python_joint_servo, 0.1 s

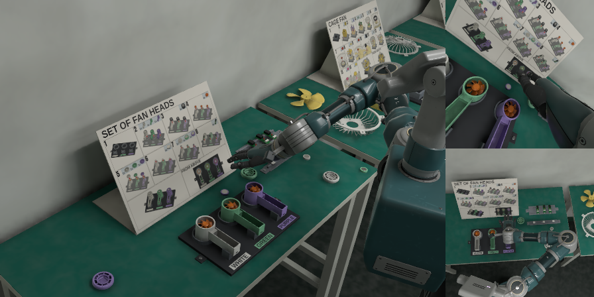R joints 98 77 -115 136 40 -73 90, 434 -258 91, 0 0 -100, 94 -34 0, 31, tips 62 100 76, 25 142 98, 4 149 106, -17 136 106, -40 112 95. Torso joints 661. Base. Camera 150 927 1035, 26 -78 -57, -93 -36 7
arm.servo_j([1.703, 1.338, -2.008, 2.366, 0.701, -1.278, 1.574])
arm.gripper.move(0.031)
arm.move_thumb(0.062, 0.100, 0.076)
arm.move_index(0.025, 0.142, 0.098)
arm.move_middle(0.004, 0.149, 0.106)
arm.move_ring(-0.017, 0.136, 0.106)
arm.move_little(-0.040, 0.112, 0.095)
torso.move(0.661)
base.move(0.000, 0.000, 0.000)

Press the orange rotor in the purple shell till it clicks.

arm.gripper.move(0.021)
arm.move_thumb(0.059, 0.099, 0.078)
arm.move_index(0.021, 0.127, 0.112)
arm.move_middle(0.004, 0.136, 0.116)
arm.move_ring(-0.017, 0.134, 0.107)
arm.move_little(-0.040, 0.120, 0.088)
